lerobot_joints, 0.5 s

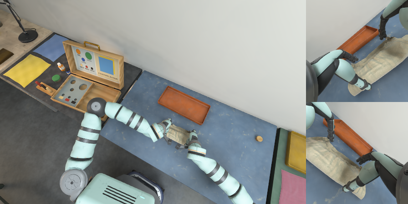R joints 82 63 -61 121 82 -89 106, 535 -117 63, 0 17 -99, 100 4 0, 78, tips 13 -6 104, 17 85 106, 3 85 105. L joints 115 47 -94 113 83 -78 128, 530 8 65, 1 -17 -99, -100 -3 0, 76, tips 13 6 104, 18 -81 107, 3 -84 105. Torso joints 163. Base. Camera 268 -47 910, 40 24 -89, 49 -87 -1
{"right_j1.pos": 82.4, "right_j2.pos": 63.1, "right_j3.pos": -60.6, "right_j4.pos": 120.5, "right_j5.pos": 81.6, "right_j6.pos": -88.9, "right_j7.pos": 105.7, "right_grip.pos": 97, "right_thumb_x.pos": 12.5, "right_thumb_y.pos": -5.9, "right_thumb_z.pos": 104.2, "right_index_x.pos": 17.3, "right_index_y.pos": 84.6, "right_index_z.pos": 105.5, "right_middle_x.pos": 3.2, "right_middle_y.pos": 84.8, "right_middle_z.pos": 105.1, "left_j1.pos": 114.9, "left_j2.pos": 47.0, "left_j3.pos": -94.0, "left_j4.pos": 112.5, "left_j5.pos": 82.9, "left_j6.pos": -78.1, "left_j7.pos": 128.1, "left_grip.pos": 95, "left_thumb_x.pos": 12.8, "left_thumb_y.pos": 6.4, "left_thumb_z.pos": 104.2, "left_index_x.pos": 18.0, "left_index_y.pos": -80.6, "left_index_z.pos": 106.8, "left_middle_x.pos": 3.4, "left_middle_y.pos": -84.5, "left_middle_z.pos": 105.2, "t1.pos": 163.4, "forward.pos": 0.0, "left.pos": 0.0, "turn_left.pos": 0.0}

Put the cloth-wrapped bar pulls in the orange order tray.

{"right_j1.pos": 81.2, "right_j2.pos": 62.6, "right_j3.pos": -61.1, "right_j4.pos": 120.5, "right_j5.pos": 80.0, "right_j6.pos": -88.6, "right_j7.pos": 106.3, "right_grip.pos": 97, "right_thumb_x.pos": 12.5, "right_thumb_y.pos": -5.9, "right_thumb_z.pos": 104.2, "right_index_x.pos": 17.5, "right_index_y.pos": 85.2, "right_index_z.pos": 105.5, "right_middle_x.pos": 3.2, "right_middle_y.pos": 84.8, "right_middle_z.pos": 105.0, "left_j1.pos": 113.7, "left_j2.pos": 46.2, "left_j3.pos": -94.4, "left_j4.pos": 112.0, "left_j5.pos": 81.6, "left_j6.pos": -77.8, "left_j7.pos": 128.5, "left_grip.pos": 95, "left_thumb_x.pos": 13.0, "left_thumb_y.pos": 7.1, "left_thumb_z.pos": 104.4, "left_index_x.pos": 18.2, "left_index_y.pos": -84.3, "left_index_z.pos": 105.6, "left_middle_x.pos": 3.5, "left_middle_y.pos": -84.5, "left_middle_z.pos": 105.0, "t1.pos": 163.4, "forward.pos": 0.1, "left.pos": 0.0, "turn_left.pos": 0.0}
